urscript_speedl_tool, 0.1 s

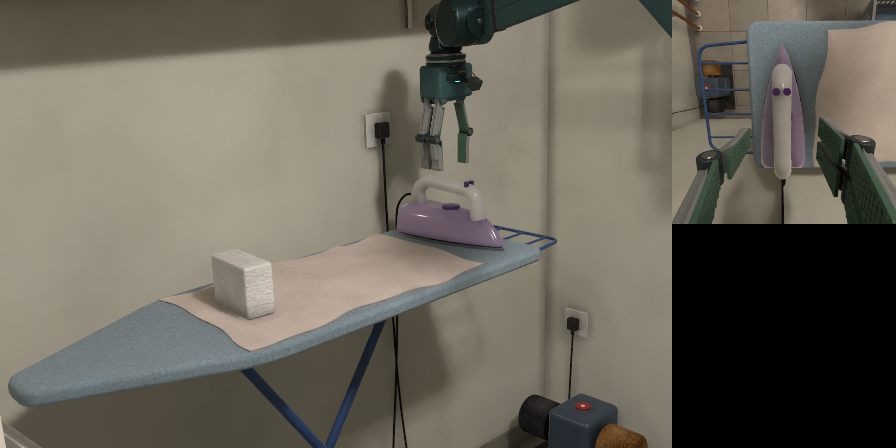R 239 342 1836, 0 100 0, -78 0 -63, 90. Camera 1417, -1 26 97, 100 5 0

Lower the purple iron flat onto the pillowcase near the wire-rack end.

speedl(in_tool([-0.008, -0.008, 0.112, 0.00, -0.01, -0.09]), a=5)
rq_move(115)
